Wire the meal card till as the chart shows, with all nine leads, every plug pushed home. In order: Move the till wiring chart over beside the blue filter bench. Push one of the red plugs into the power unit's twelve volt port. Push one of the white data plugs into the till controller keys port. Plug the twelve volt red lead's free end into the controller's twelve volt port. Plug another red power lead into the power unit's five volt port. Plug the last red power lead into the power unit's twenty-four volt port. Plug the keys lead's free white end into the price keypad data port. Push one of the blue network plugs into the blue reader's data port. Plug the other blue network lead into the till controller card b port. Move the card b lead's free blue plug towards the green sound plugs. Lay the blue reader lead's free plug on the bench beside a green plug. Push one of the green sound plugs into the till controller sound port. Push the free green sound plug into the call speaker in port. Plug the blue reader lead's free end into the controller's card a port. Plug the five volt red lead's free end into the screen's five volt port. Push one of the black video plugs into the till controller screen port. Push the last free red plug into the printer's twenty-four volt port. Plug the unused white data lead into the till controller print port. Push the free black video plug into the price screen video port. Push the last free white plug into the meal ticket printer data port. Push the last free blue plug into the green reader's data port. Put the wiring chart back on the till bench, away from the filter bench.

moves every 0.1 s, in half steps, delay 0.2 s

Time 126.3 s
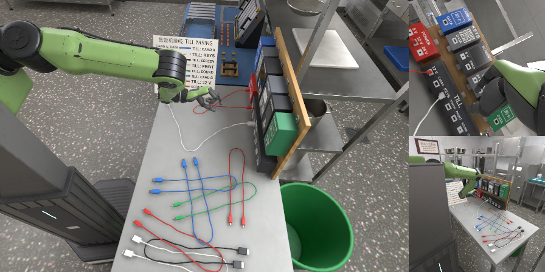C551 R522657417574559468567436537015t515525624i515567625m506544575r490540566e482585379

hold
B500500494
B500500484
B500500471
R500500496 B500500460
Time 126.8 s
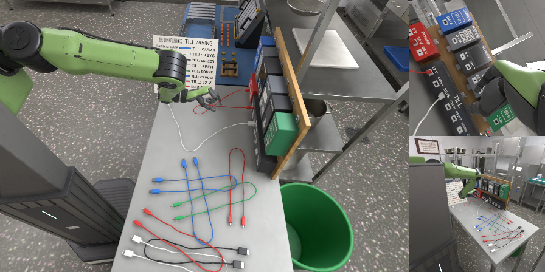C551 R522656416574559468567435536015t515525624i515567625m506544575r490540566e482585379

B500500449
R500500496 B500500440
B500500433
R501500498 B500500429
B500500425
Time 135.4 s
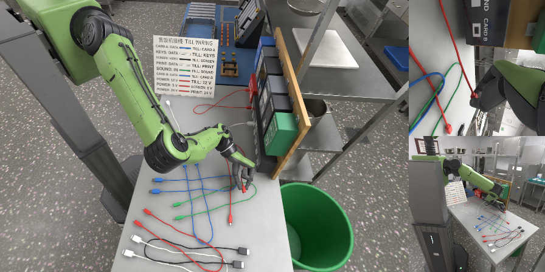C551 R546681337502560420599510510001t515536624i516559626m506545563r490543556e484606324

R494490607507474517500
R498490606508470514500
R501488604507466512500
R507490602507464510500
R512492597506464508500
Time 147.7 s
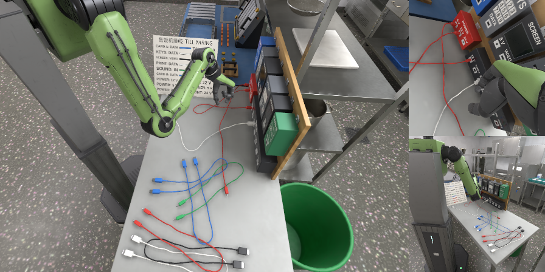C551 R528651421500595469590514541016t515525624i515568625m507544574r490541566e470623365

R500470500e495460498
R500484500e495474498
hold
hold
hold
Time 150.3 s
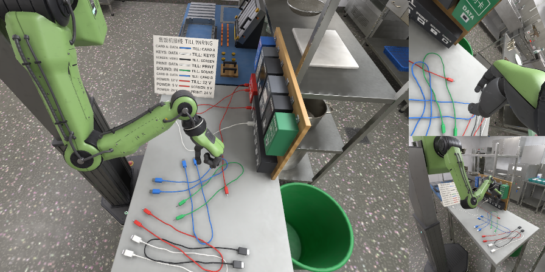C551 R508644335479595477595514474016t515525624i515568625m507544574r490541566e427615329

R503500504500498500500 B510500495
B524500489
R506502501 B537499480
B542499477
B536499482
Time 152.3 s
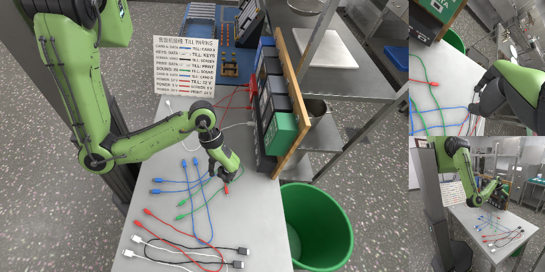C551 R518646326475595480591516462016t515525624i515568625m507544574r490541566e439615328

R415550459497552514500
R417548460495552513500
R420544464491552512500
R422542464490554509500
R425544468487554510500
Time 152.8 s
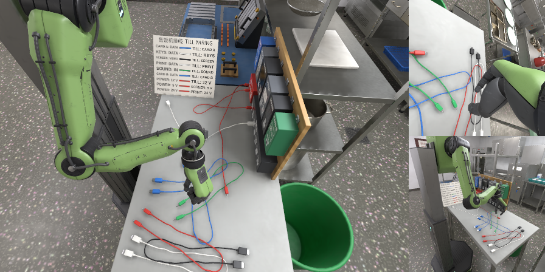C551 R494660315455589495560526424016t515525624i515568625m507544574r490541566e427611321

R428544469487552510500
R428546471485550511500
R428546471483550515500
R425548468482548519500
R427548466481546520500
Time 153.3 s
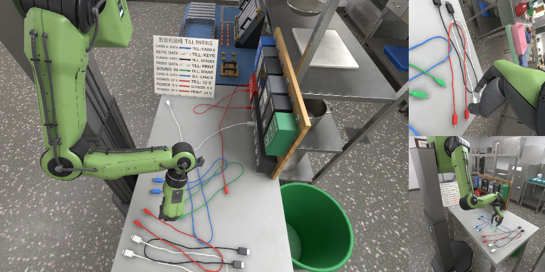C551 R475671308449586508518519404016t515525624i515568625m507544574r490541566e423610321

R435548468483542526500
R448546473488538530500
R467540485495532528500
R483532495501524524500
R492516499503512514500
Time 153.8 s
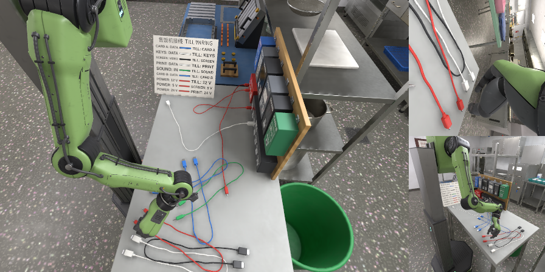C551 R457684300436575519474503404016t515525624i515568625m507544574r490541566e428613324

hold
R498498499500500500500
hold
hold
R502500501
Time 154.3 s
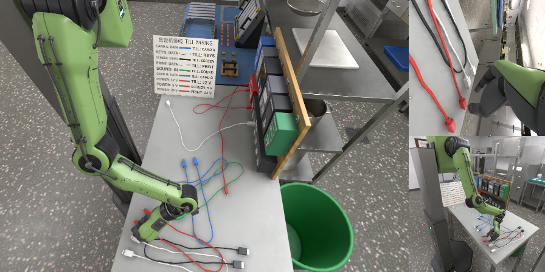C551 R454688300431567528463500407016t515525624i515568625m507544574r490541566e437614326

hold
R497506503499506504500
R491518507497518512500
R489524511497520512500
R492524510499510504500
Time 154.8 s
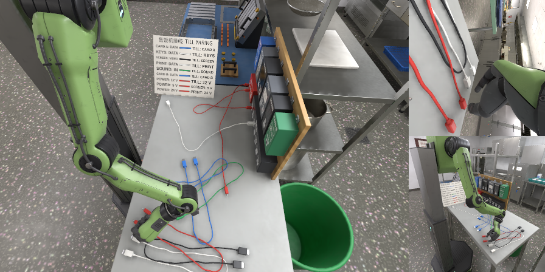C551 R453689300431565530459499409016t515525624i515568625m507544574r490541566e441615327

R493522508
R493518506500500496500
R494514504t500504500i500496500
R497510501
R502506501t500504500
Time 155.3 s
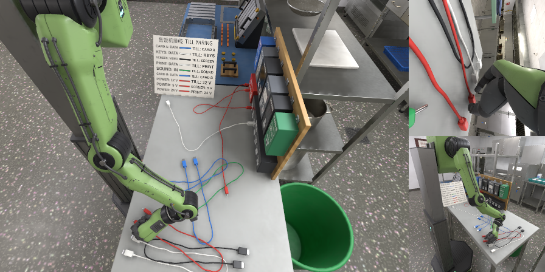C551 R451695303432564534453497412015t515525624i515568625m507544574r490541566e444616330

R502504501500500500500t501504500i500496500
R500502500
Rt502504500i501495500
Rt502504500i501494500
Ri501494500
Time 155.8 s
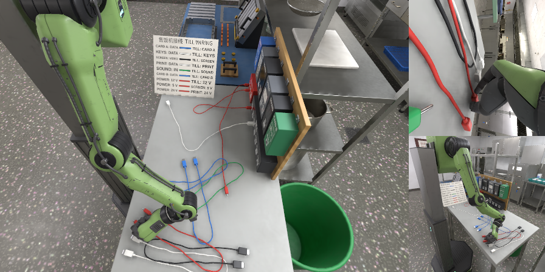C551 R451696303432564535452497412008t513530624i515564626m507544574r490541566e445616330

Rt501504500i501493499
R499502502t501504500i501492499
R499496502t501504500i501492499
R499488502499500502500t501504499i501493498
R500476500501498507500t502512496i502488495m500500497r500500497
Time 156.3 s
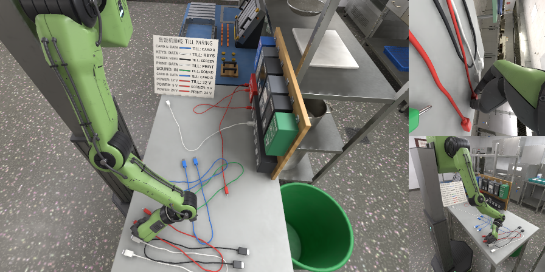C551 R451696303432564535453497412002t514534624i516559626m507544574r490541566e444616330

R503470499506500511500t502511496i502490496
R502478494511504515500t501510497i501492497m500500497r500500497
R503484493518508520500t501509497m500500497r500500497
R503484497522510522500m500500497r500500497
R502482501519510518500m500500497r500500497
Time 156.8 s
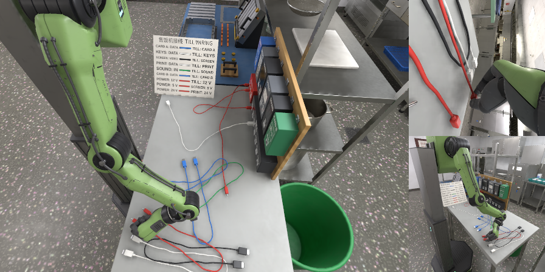C551 R451690302426555539452498413001t515534624i516558626m507544571r490541563e450614328

R499488502511506511500
Rm500500497r500501497
hold
hold
Rm500500497r500501498
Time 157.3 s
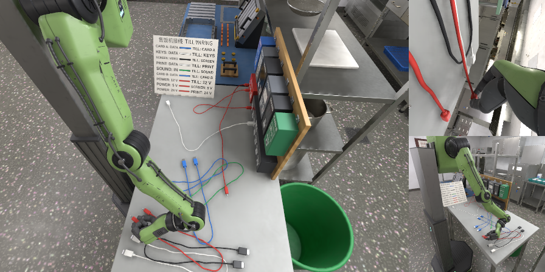C551 R451687303424542549447502415001t515535624i516558626m507544567r490541558e458612328

hold
R503494499506500502500
R507486499516500504500m500501498r500501499
R514488502523494503500
R518494503527486496500
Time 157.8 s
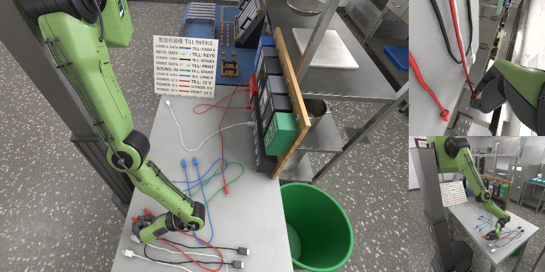C551 R452686303423539550447504416001t515535624i516558626m507544564r490542556e460611328

R520500504529480492500
R517502505527478491500
R515502506525476491500
R515500506523476490500
R513498505523474490500
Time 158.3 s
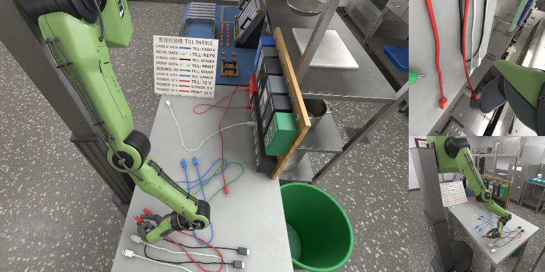C551 R456684303417531546461528412002t515535624i516558626m507545562r490543555e456613328

R512496507523474490500
R512494509523474492500
R513492510521472491500
R515490510520472489500
R516490513520472489500
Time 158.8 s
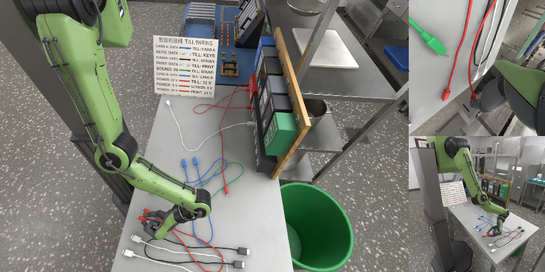C551 R460683304410530531487550414002t515535624i516558626m507545562r490543555e447615328

R517490516519472490500
R520488519520472489500
R522486522518470488500
R521488523518472488500
R522490526518472488500
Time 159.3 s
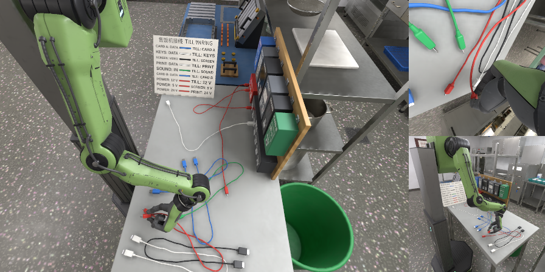C551 R464680307407536511516564425002t515535624i516558626m507545562r490543555e438615328

R525490529518472488500
R526490532517472485500
R528490533517472485500
R528492533517470485500
R531494536517470485500
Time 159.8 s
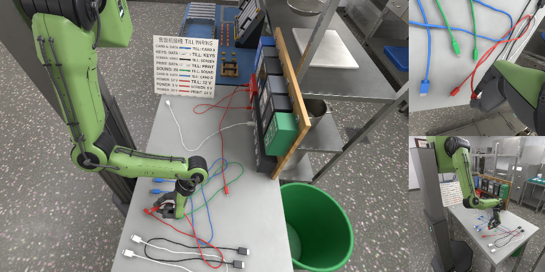C551 R471678314412548492543571444002t515535624i516558626m507545562r490543555e432616331

R532492539515474484500
R534492539513474484500
R536492538513478484500
R534490538512482486500
R524492525508488490500
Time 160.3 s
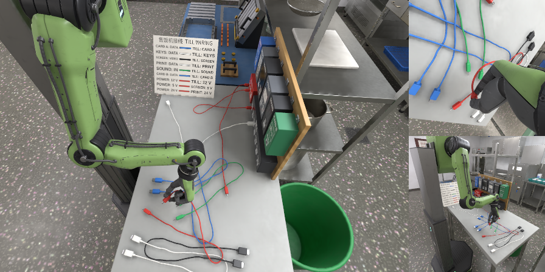C551 R480676323425562478565569469002t515535624i516558626m507545562r490543555e429618335

R509498510
hold
hold
hold
hold
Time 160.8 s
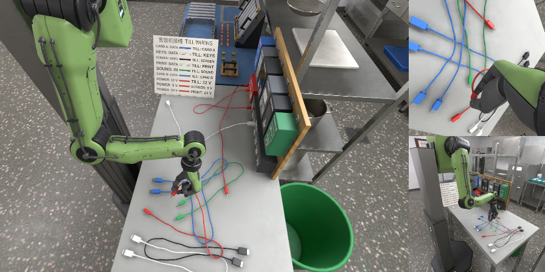C551 R485675327430567476571566477002t515535624i516558626m507545562r490543555e429618337

hold
R498500499500500500500
hold
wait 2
B500500504
B500500514
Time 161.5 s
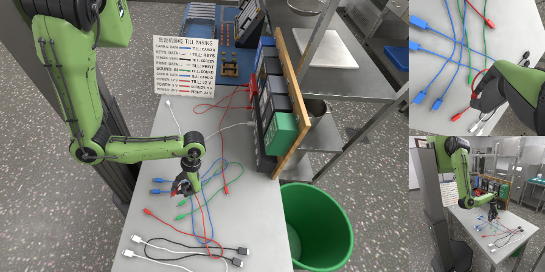C551 R484675327430567476571566477002t515535624i516558626m507545562r490543555e429618337

B500500527
R502498501 B500500539
R504498502 B500500550
B500500559
B500500566
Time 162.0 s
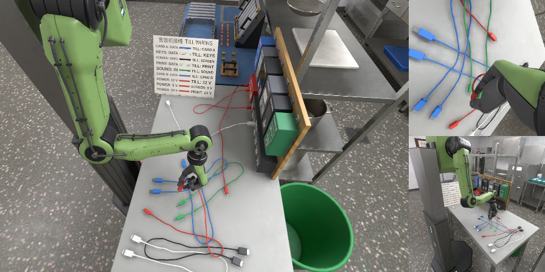C551 R491675334432567470573566483002t515535624i516558626m507545562r490543555e434618338

B500500572
B500500576
B500500576
B499500575
Rt500509497 B499500572
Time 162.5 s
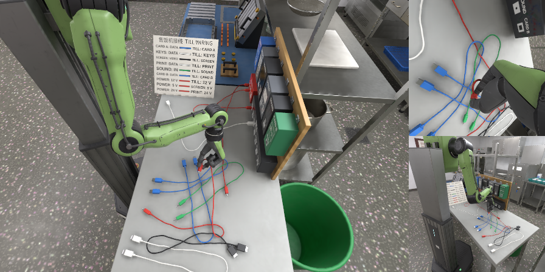C551 R510675358444567451575566505002t515535624i516558626m507545562r490543555e455618346

B500500568
B500500560
B500500550
B500500540
B500500529
